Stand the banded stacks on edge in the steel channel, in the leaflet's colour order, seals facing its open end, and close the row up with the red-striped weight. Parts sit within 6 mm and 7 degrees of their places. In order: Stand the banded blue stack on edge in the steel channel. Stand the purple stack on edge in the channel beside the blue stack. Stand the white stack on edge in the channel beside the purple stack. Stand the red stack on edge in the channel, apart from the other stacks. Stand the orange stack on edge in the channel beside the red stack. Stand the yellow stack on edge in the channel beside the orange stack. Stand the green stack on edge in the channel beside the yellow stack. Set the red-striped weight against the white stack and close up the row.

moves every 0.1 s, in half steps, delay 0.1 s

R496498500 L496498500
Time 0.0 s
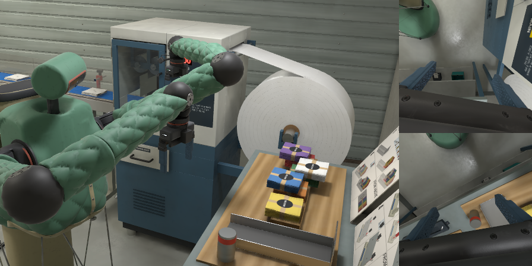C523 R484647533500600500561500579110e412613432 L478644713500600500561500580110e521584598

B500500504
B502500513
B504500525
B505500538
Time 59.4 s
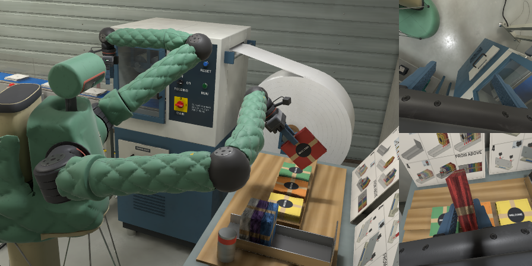C523 R592651593570569481471504404031e515624486 L393644754500600500499500600110e498584690

R494484393556548515500
R496488395552550516500
R496488395549550518500
R498492392545554519500e472538434
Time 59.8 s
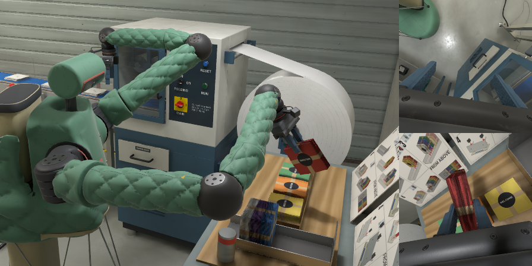C523 R590648572557581489438534429031e510633468 L393644754500600500499500600110e498584690

R500494392543556520500e471532441
R502492393541556522500e472532447
R505494389540558524500e470532447
R508496384536558523500e472528453
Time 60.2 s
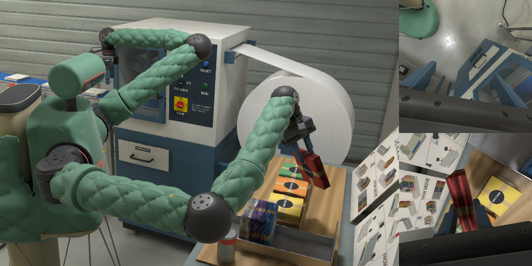C523 R590647549541591497412539472031e502640454 L393644754500600500499500600110e498584690

R510498381529554522500e470524455
R510498373527552523500e471524457
R510498375523548522500e471520461
R513500377518544519500e472516465
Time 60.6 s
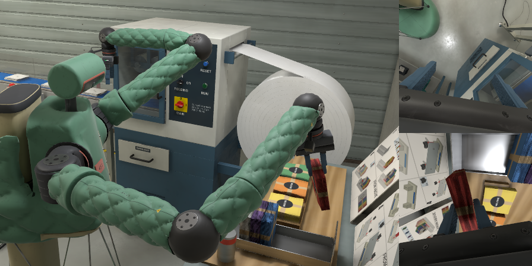C523 R592648524526596505404525516031e494644443 L393644754500600500499500600110e498584690

R513508387515536515500e478514472
R507540427508522511500e486526481
R503572467503510505500e491538486
R499584496e496542493
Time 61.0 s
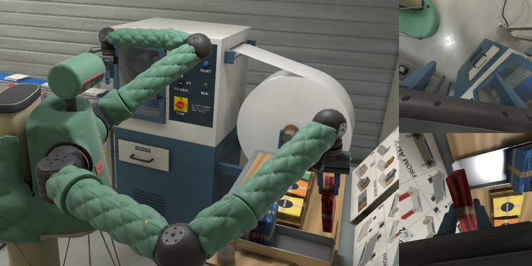C523 R594654504518598510409513539031e487648435 L393644753500600500499500600110e498584690

R498572500e497536495
R496552503e500530498
R496530503e505518503
R496512501e508508507
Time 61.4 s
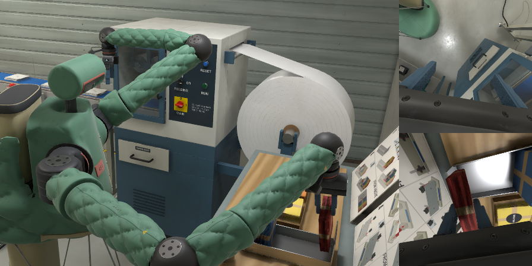C523 R594668504518598509409513539031e485655432 L393643754500600500499500600110e498585690

hold
hold
hold
hold
